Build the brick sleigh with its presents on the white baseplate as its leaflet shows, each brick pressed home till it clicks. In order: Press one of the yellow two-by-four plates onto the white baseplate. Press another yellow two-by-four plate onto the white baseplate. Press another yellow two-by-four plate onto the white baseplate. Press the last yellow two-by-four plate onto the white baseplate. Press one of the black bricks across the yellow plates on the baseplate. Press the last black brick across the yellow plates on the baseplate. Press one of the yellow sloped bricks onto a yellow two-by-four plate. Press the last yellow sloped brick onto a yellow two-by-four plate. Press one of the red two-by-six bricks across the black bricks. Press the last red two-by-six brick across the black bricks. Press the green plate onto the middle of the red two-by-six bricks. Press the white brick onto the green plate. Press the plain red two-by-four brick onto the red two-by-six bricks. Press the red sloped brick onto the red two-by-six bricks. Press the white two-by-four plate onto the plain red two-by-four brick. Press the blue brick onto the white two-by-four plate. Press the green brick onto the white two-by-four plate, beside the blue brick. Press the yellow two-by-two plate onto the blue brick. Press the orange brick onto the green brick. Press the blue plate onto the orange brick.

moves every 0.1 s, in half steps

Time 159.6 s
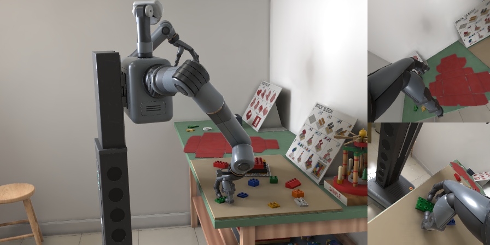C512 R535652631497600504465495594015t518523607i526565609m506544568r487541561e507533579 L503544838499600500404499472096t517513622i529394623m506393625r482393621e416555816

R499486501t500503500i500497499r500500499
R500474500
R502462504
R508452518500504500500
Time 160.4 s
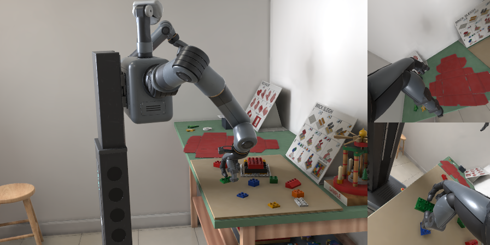C512 R542636645498600504476496597014t517524608i526565609m506544568r487541560e508523581 L503544838499600500404499472096t517513622i529394623m506393625r482393621e416555816

R547486588500522500500
R549494587500522500500
R549498587501522499500e525572499
R547500588501524499500e530576505
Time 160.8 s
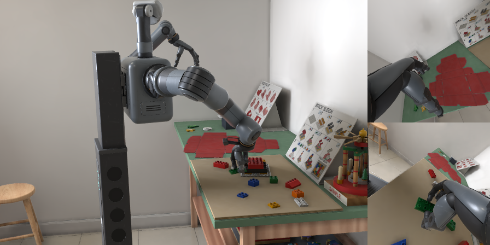C512 R553635665499600504493496600014t517524608i526565609m506544568r487541560e511538580 L503543838499600500404499472096t517513622i529394623m506393625r482393621e416555816

R547500591501524499500
R547500591501522499500
R547498588500522497500
R546500587499522499500
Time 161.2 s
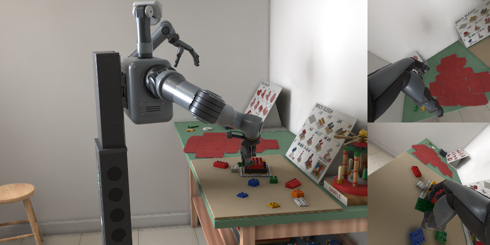C512 R563635685500600504509496600014t517524608i526565609m506544568r487541560e519556585 L503544838499600500404499472096t517513622i529394623m506393625r482393621e416555816

R546502584500522500500
R545502581501522499500
R541502574501520499500
R533502562500516500500
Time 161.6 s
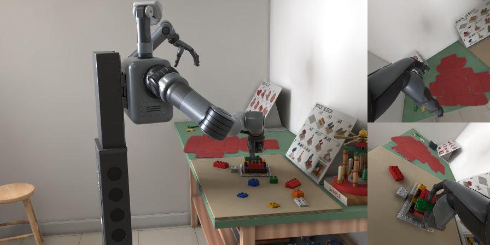C512 R573635703500600504525497597014t517524608i526565609m506544568r487541560e529575599 L503544838499600500404499472096t517513622i529394623m506393625r482393621e416555816

R525502550499512499500
R517506532500508497500
R509510516
R503508508500502500500
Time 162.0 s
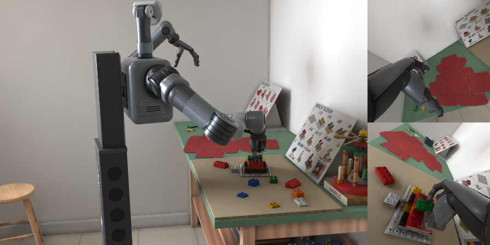C512 R575636708501600503529497596014t517524608i526565609m506544568r487541560e531579603 L503544838499600500404499472096t517513622i529394623m506393625r482393621e416555816

hold
hold
hold
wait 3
R501502499499498507500
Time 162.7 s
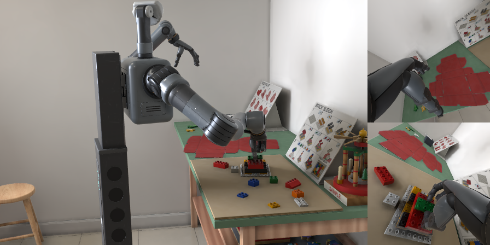C512 R575637708500600503529497596014t517524608i526565609m506544568r487541560e531579603 L503544838499600500404499472096t517513622i529394623m506393625r482393621e416555816

R503506497498496514500
R503506497499494513500
R503504500498496509500
R501506501
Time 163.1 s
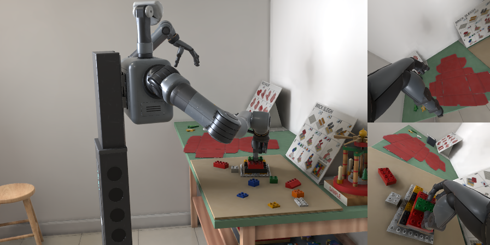C512 R576638708492600501526501596014t517524608i526565609m506544568r487541560e534577605 L503544838499600500404499472096t517513622i529394623m506393625r482393621e416555816

R501508501500500503500
R501506501
R503504503500500500500
R503506500
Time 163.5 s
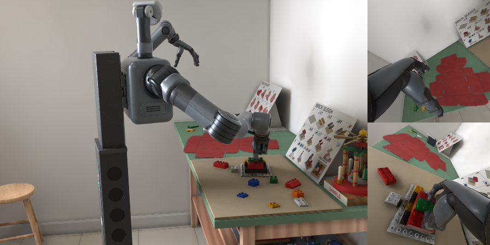C512 R576639708491600501526501596014t517524608i526565609m506544568r487541560e534578606 L503544838499600500404499472096t517513622i529394623m506393625r482393621e416555816

R501508499
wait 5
R500502500t500501499i500498500
R500500500t500501500i500499500
Rt500499500i500501500
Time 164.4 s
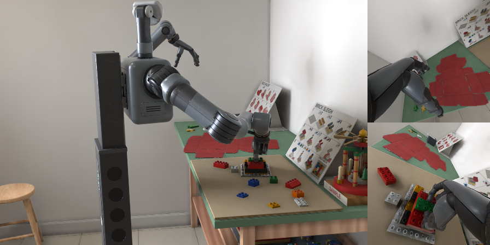C512 R576639708491600501526501596014t517524608i526566609m506544568r487541560e534578606 L503544838499600500404499472096t517513622i529394623m506393625r482393621e416555816

R501498499t500498500i500502500
R500496500t500497500i500503500
R500492500t500504500i500497500m500500507r500499507
R500488500t500510500i499495500
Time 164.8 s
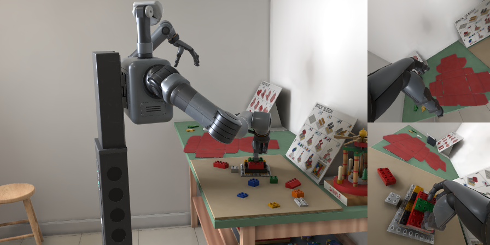C512 R576638708491600501526501596014t517524608i526566609m506543572r487540564e534577606 L503544838499600500404499472096t517513622i529394623m506393625r482393621e416555816

R500488500t500512500r500500505
R500490500500500494500i499495500
R499492501498500490500t500496499i500499499
R497496500497500489500t501496498i500497498m500500498r500500498
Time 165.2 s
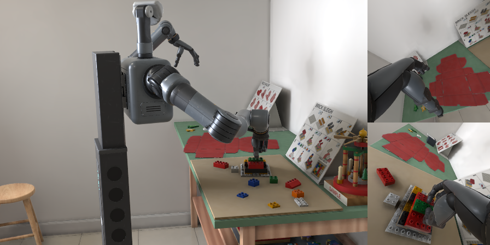C512 R576636709496600500526501596005t517531608i525561609m506544575r487540567e534577605 L503544838499600500404499472096t517513622i529394623m506393625r482393621e416555816

R499500501497500492500t500499500i500497500m500500499r500499500
R500502500498500496500t500502500m500500501r500500501
R500502500t500503501i500499501m500500501r500500501
R500504500t500501500i500499500
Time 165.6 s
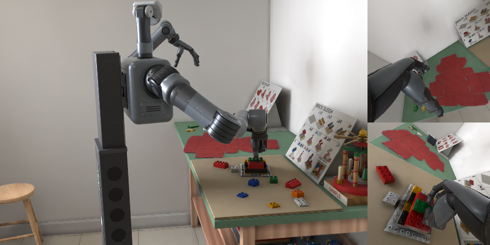C512 R576636709499600499526501596003t518532608i525558609m506544575r487540567e533577605 L503544838499600500404499472096t517513622i529394623m506393625r482393621e416555816

R500508500t500503499i500497499m500500498r500500498
R500512500t500500499i500499500m500500501r500500499
R500518500t500502499i500498499m500500499r500500499
R500522500t500501501i500502501m500500501r500500501
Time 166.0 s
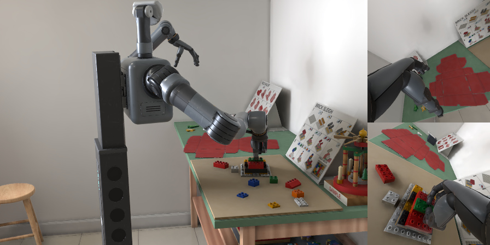C512 R576638709499600500526500596000t518533606i525556607m506544574r487540566e533578606 L503544838499600500404499472096t517513622i529394623m506393625r482393621e416555816

R500532497t499502501
R500534497i500504502
R500538497
Rt500500501i500500501m500500499
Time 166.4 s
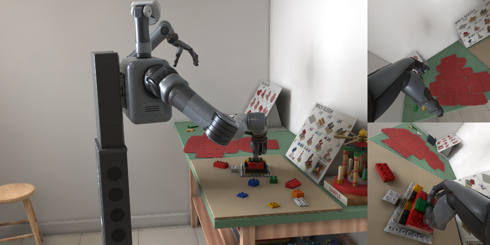C512 R576639709500600500526500596000t518534605i525556606m506544575r487540567e533579606 L502543837500600500404500472096t517513622i529394623m506393625r482393621e416555816

Rt500502501i500498501m500500497r500500497
R500536497
Rm500500497r500500497
Rm500500497r500500497
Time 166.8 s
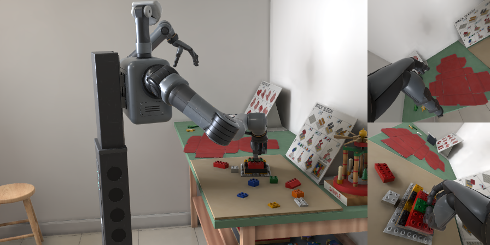C512 R576639709500600500526500596000t519534604i525554605m506544571r487540563e533579606 L502544838500600500404500472096t517513622i529394623m506393625r482393621e416555816

hold
Rm500500497r500500497
hold
R498532493m500500498r500500498
R498520493t499499503i500503503m500500501r500500501
R498504493t499495504i501507504m500500504r500500504
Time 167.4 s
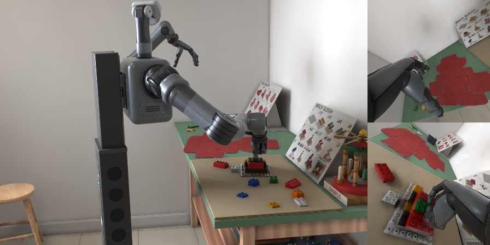C512 R576639709500600500526500596000t519536604i525554605m506544568r487540560e533579606 L503544838499600500404499472096t517513622i529394623m506393625r482393621e416555816

R498486493t499492504i501510504m500500506r500500506 L506500500
R500472494i501510503m500500505r500500505
R499474499t499496501m500500503
R500484500i500501500
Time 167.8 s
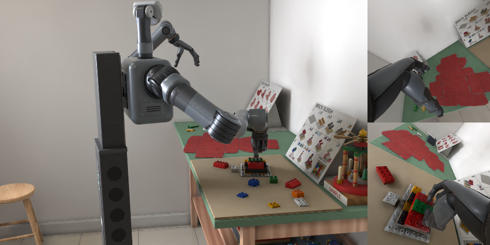C512 R576635708499600499526501596009t518529608i526565609m506544574r487540566e533577605 L503544838499600500404499472096t517513622i529394623m506393625r482393621e416555816

hold
R500496503
hold
hold
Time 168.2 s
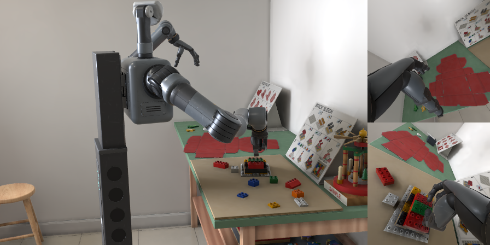C512 R576634709499600499526501596009t517528608i526564609m506544575r487540566e534577605 L504544838499600500404499472096t517513622i529394623m506393625r482393621e416555816

hold
Rt500499501i500501502m500500501
Rt500493508i501510511m500501512
Rt499480515i502525516m500515534
Rt500469513i503533511m500538545
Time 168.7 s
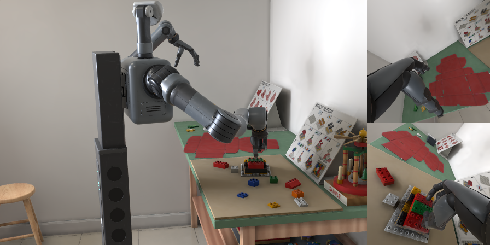C512 R576634709499600499526501596025t517520617i526577621m506545591r487540566e534577605 L504544838499600500404499472096t517513622i529394623m506393625r482393621e416555816

Rt500468506i503528503m500557535
Rt501479500i501514500m500542516
Ri501506498m500527501
Rt500496499i500503499
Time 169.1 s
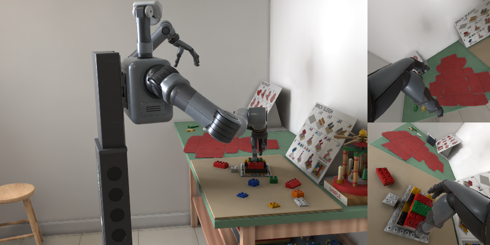C512 R576634709499600499526501596096t517488622i529604624m506601626r487540566e534577605 L503544838499600500404499472096t517513622i529394623m506393625r482393621e416555816

hold
R492496500500498500500
R476488503500494500500m500501500
R454486507500490500500t500505502i499490502m500494500
